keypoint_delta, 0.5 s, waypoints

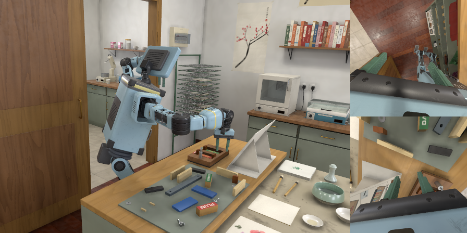R 303 589 1503, -1 100 0, -100 -1 2, 47. L -101 341 2288, 0 100 0, 33 0 -94, 110. Base. Camera 742, 1 26 97, 100 -4 0

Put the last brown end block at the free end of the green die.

R552521385497500480505501521 L500500500 B500500500
